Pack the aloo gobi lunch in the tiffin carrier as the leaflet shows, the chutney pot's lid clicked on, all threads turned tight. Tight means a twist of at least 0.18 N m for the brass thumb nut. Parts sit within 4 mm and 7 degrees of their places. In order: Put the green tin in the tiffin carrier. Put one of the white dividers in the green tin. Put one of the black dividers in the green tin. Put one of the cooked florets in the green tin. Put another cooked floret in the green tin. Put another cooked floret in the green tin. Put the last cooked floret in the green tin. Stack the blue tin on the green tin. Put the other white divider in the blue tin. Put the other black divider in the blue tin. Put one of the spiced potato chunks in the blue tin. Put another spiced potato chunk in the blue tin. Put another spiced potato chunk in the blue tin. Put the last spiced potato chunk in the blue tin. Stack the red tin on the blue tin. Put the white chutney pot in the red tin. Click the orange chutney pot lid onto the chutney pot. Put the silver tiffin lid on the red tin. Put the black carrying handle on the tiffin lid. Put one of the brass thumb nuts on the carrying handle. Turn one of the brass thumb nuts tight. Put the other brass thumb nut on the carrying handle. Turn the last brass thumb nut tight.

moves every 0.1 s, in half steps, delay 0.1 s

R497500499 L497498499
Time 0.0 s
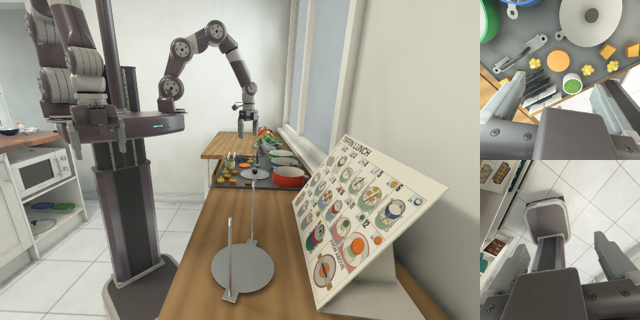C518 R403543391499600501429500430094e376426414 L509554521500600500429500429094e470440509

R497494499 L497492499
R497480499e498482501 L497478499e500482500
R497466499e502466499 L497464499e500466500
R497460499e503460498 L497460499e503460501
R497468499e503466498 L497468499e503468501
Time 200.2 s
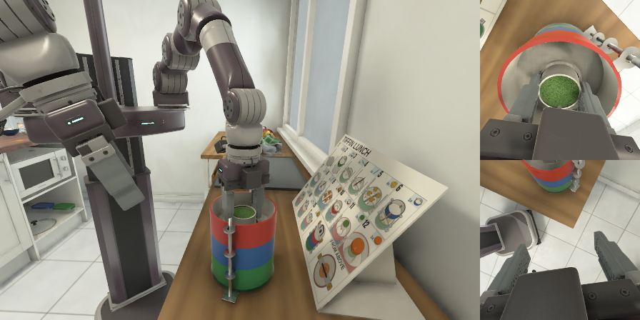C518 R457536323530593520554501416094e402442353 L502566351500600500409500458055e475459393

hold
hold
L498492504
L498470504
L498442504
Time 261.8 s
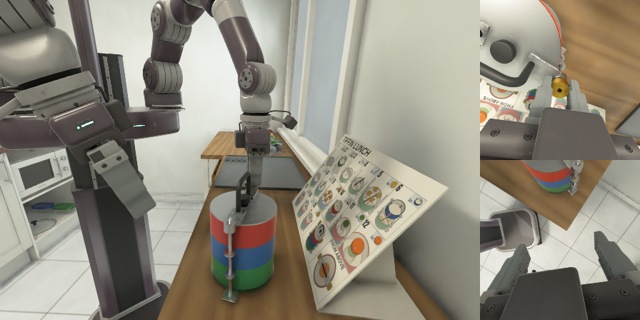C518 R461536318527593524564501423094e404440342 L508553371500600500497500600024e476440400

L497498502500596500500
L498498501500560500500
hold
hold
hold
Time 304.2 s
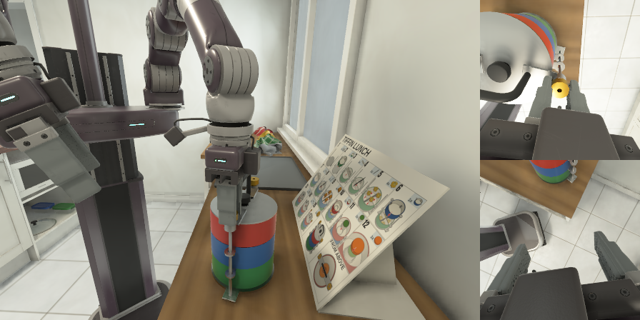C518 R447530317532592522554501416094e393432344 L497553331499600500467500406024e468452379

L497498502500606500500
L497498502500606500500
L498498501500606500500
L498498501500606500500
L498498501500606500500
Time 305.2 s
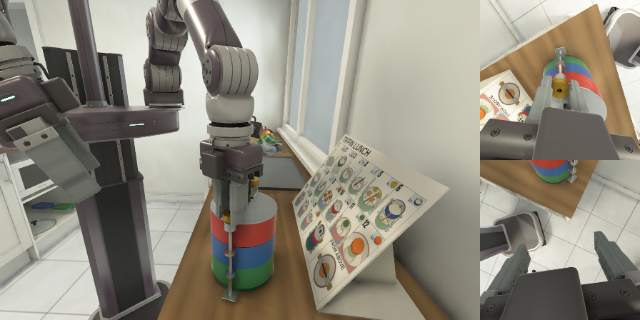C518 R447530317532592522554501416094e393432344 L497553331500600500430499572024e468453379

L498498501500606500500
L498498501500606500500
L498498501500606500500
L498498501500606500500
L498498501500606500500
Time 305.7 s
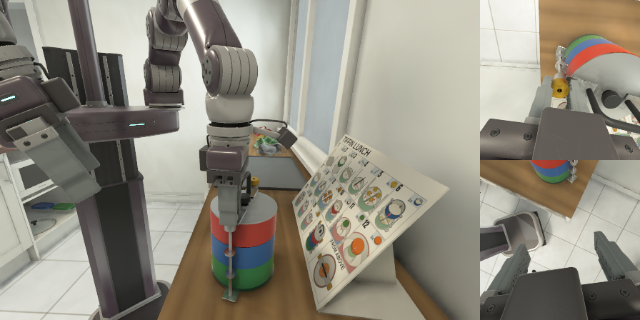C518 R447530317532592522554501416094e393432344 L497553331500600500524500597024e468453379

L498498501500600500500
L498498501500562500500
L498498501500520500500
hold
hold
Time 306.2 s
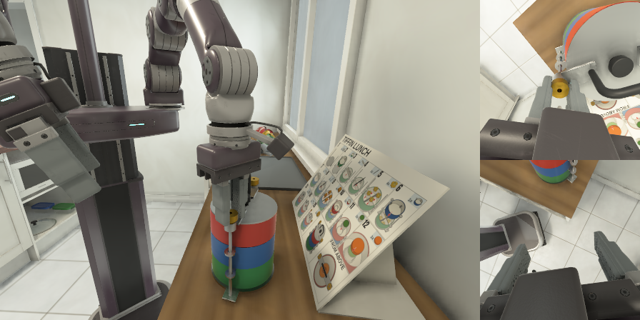C518 R447530317532592522554501416094e393432344 L497553331500600500574500568024e468453379

L498498501500500500510
hold
hold
hold
L498498504500492500500
L498498504500456500500
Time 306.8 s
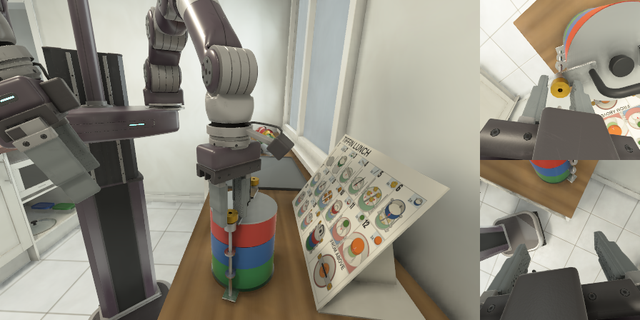C518 R447530317532592522554501416094e393432344 L497553331500600500574500568034e468453379

L499498503500418500500
L499498503500400500500
L498498501500398500500
L498498501500398500500
L498498501500398500500
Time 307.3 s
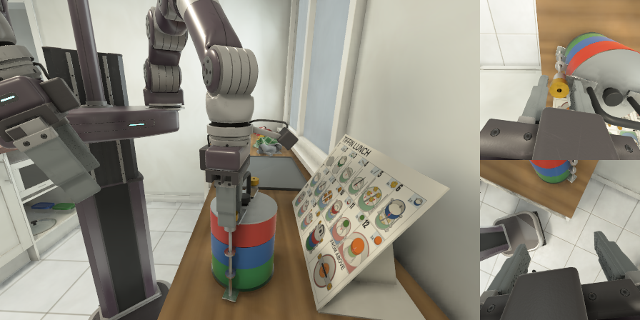C518 R447530317532592522554501416094e393432344 L497553331500600500511500599034e468453379

L499498503500398500500
L499498503500396500500
L498498501500396500500
L498498501500398500500
L497500502500400500500
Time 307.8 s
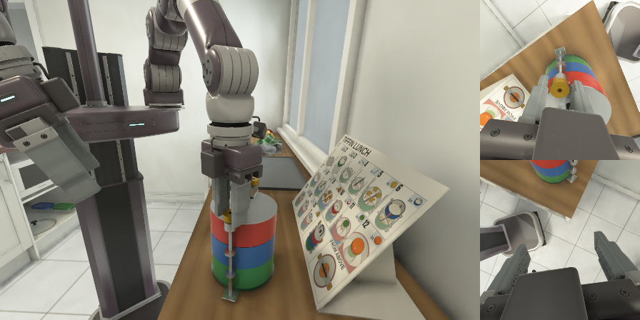C518 R447530317532592522554501416094e393432344 L497553331500600500423500564034e468453379

L498498504500398500500
L499498503500398500500
L498498501500398500500
L498498501500396500500
L498498501500398500500
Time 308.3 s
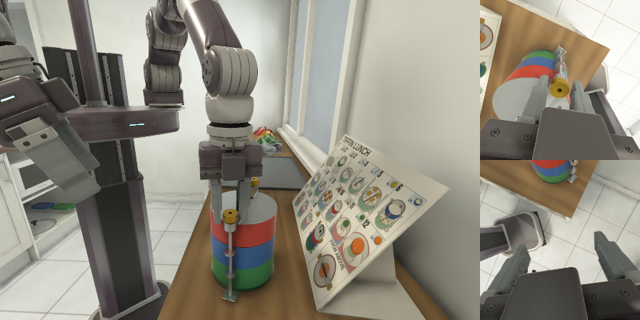C518 R447530317532592522554501416094e393432344 L496553331500600500404500472034e468453379

L499498503500398500500
L499498503500398500500
L498498501498398501500
L498498501498398501500
L499498503500398500500
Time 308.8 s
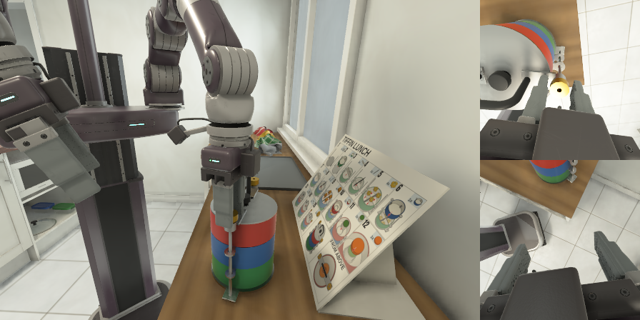C518 R447530317532592522554501416094e393432344 L496553331499600500470500404034e468453379

L499498503500398500500
L498498501500398500500
L498498501500398500500
L498498501499396498500
L498498504499396498500
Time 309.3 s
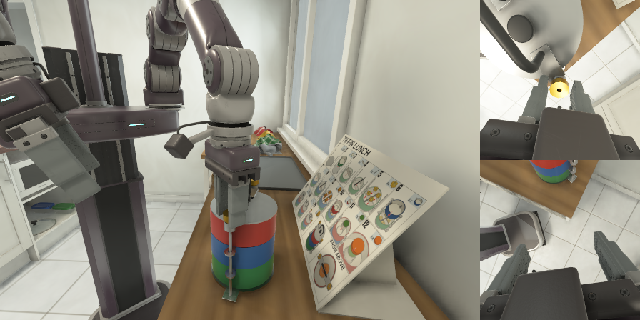C518 R447530317532592522554501416094e393432344 L497553331499600500562501422034e468453379

L498498504500400500500
L498498501500406500500
L500498500500442500500
L498498501500480500500
hold
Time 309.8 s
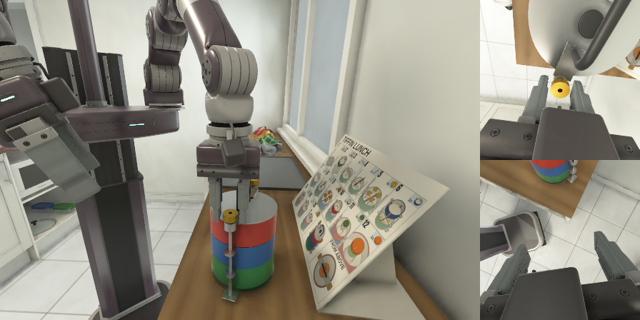C518 R447530317532592522554501416094e393432344 L497553331500600500600500495034e468453379

L499498503500502500466
L499498503
hold
hold
hold
hold
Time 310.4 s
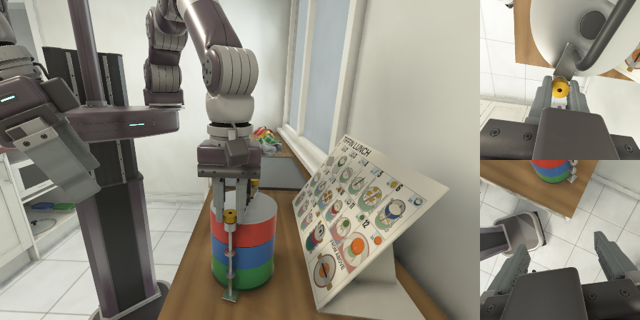C518 R447530317532592522554501416094e393432344 L497553331500600500600500496024e468453379

hold
hold
L498498504
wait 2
L498498504500542500500
L498498504500586500500
L498498504500602500500
L498498504500604500500
L498498504500604500500
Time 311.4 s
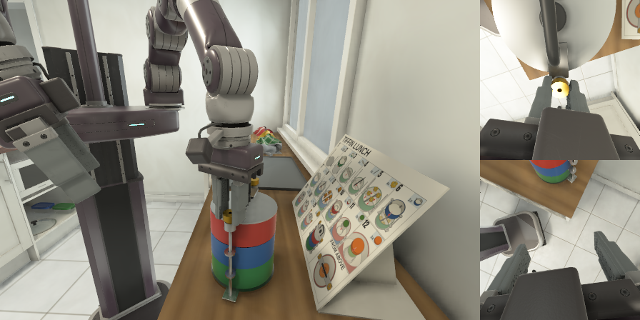C518 R447530317532592522554501416094e393432345 L497553331500600500579500439024e468453379

L498498504500604500500
L498498504500602500500
L498498504500604500500
L498498504500604500500
L498498504500604500500
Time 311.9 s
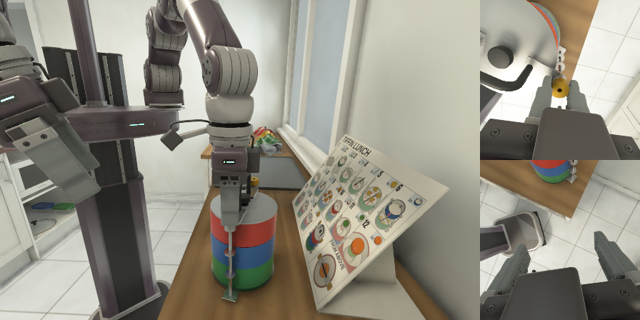C518 R447530317532592522554501416094e393432345 L497553331500600500493500400024e468453379

L498498504500604500500
L498498504500604500500
L498498504500604500500
L498498504500604500500
L498498504500604500500
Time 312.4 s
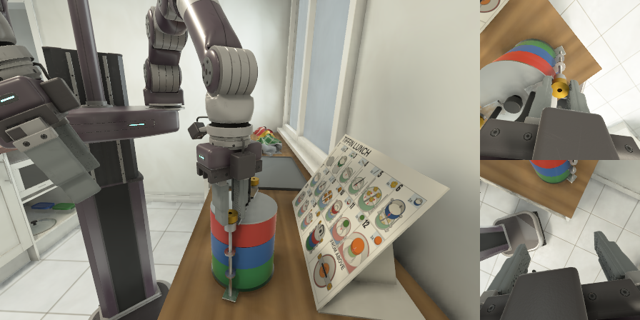C518 R447530317532592522554501416094e393432345 L497553331500600500414500450024e468453379

L498498504500604500500
L498498504500602500500
L498498504500604500500
L498498504500606500500
L498498504500606500500
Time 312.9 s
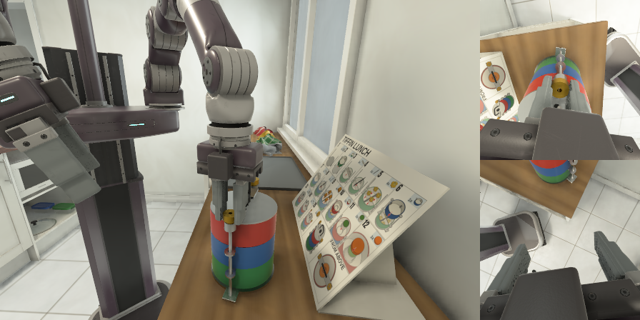C518 R447530317532592522554501416094e393432345 L497553331500600500410500544024e468453379

L498498504502604499500
L498498504502604499500
L498498504502604499500
L498498504502604499500
L498498504502604499500
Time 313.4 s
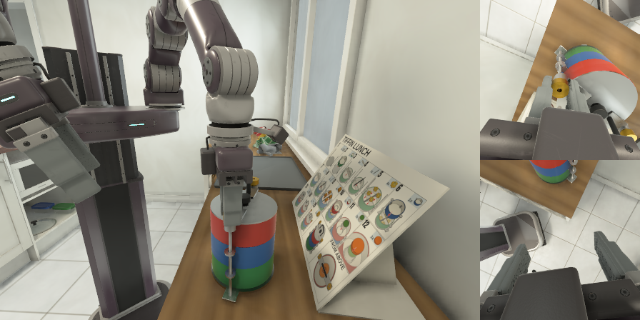C518 R447530317532592522554501416094e393432345 L497553331500600500487500599024e468453379

L498498504502604499500
L498498504500606500500
L498498504500596500500
L498498504502558499500
L498498504500522500500
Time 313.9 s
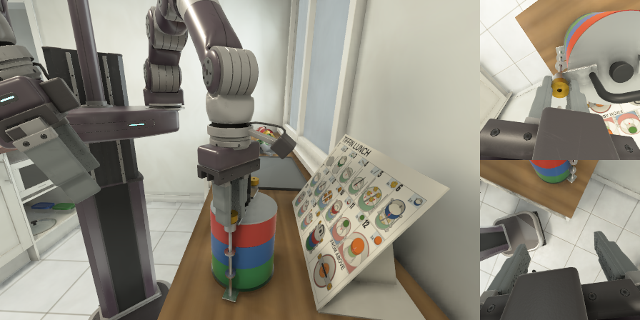C518 R447530317532592522554501416094e393432345 L497553331500600500570500571024e468453379

hold
hold
L498498504500502500510
hold
hold
hold
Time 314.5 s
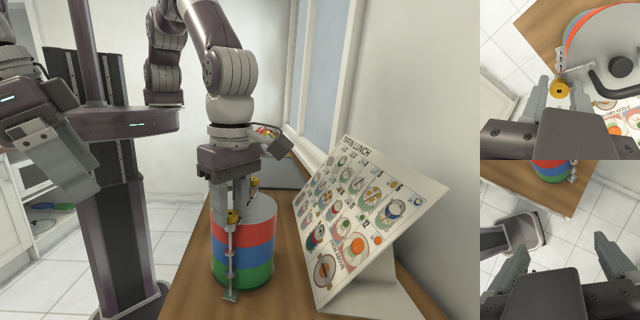C518 R447530317532592522554501416094e393432345 L496553331500600500574500568034e468453379

L498500501500492500500
L498500501500456500500
L498498501500418500500
L499498503500400500500
L499498503502396499500
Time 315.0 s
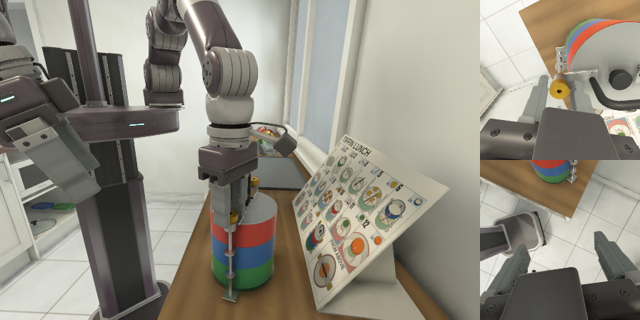C518 R447530317532592522554501416094e393432344 L496553331499600500548500588034e468453379

L499498503502398499500
L498498501500398500500
L498498501500398500500
L498498501500398500500
L497498502500398500500
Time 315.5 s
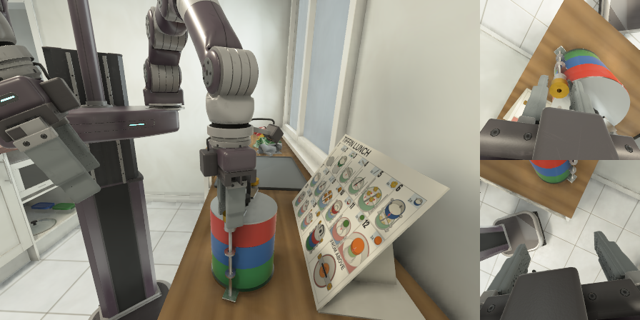C518 R447530317532592522554501416094e393432344 L497553331499600501454499589034e468453379

L498498504500398500500
L499498503500398500500
L499498503500396500500
L498498501500398500500
L498498501500398500500
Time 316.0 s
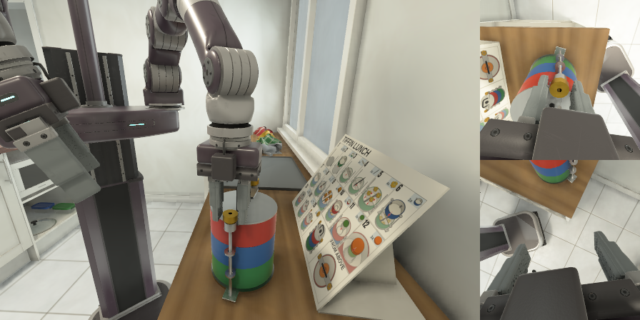C518 R447530317532592522554501416094e393432344 L496553331499600500401499510034e468453379

L498498501500398500500
L499498503500398500500
L499498503500398500500
L498498501500398500500
L498498501500398500500
